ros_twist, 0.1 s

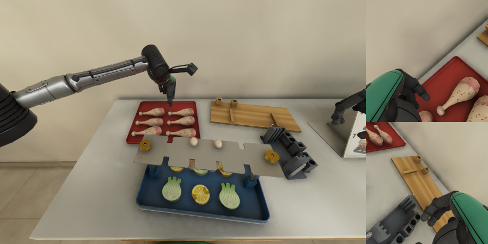R 386 -416 210, -1 0 -100, 94 33 -1, 35, tips 15 22 124, 23 72 125, 6 71 125, -10 40 66, -21 39 60. L 631 50 120, -1 -1 -100, -99 10 1, 23, tips 15 -20 124, 15 -73 126, 6 -44 74, -10 -40 66, -21 -39 60. Base. Head 0 34. Camera 160 0 443, 72 0 -69, 0 -100 0

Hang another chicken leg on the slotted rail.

right_twist: {linear: {x: 0.000, y: 0.000, z: 0.000}, angular: {x: 0.00, y: 0.00, z: 0.00}}
right_gripper: {position: 0.035}
right_thumb: {thumb_x: 0.000, thumb_y: 0.000, thumb_z: 0.000}
right_index: {index_x: 0.000, index_y: 0.000, index_z: 0.000}
right_middle: {middle_x: 0.000, middle_y: 0.000, middle_z: 0.000}
right_ring: {ring_x: 0.000, ring_y: 0.000, ring_z: 0.000}
right_little: {little_x: 0.000, little_y: 0.000, little_z: 0.000}
left_twist: {linear: {x: 0.074, y: 0.039, z: -0.108}, angular: {x: 0.00, y: 0.00, z: 0.21}}
left_gripper: {position: 0.023}
left_thumb: {thumb_x: 0.000, thumb_y: 0.000, thumb_z: 0.000}
left_index: {index_x: 0.000, index_y: 0.000, index_z: 0.000}
left_middle: {middle_x: 0.000, middle_y: 0.000, middle_z: 0.000}
left_ring: {ring_x: 0.000, ring_y: 0.000, ring_z: 0.000}
left_little: {little_x: 0.000, little_y: 0.000, little_z: 0.000}
cmd_vel: {linear: {x: 0.000, y: 0.000}, angular: {z: 0.00}}
head: {pan: 0.00, tilt: 0.00}
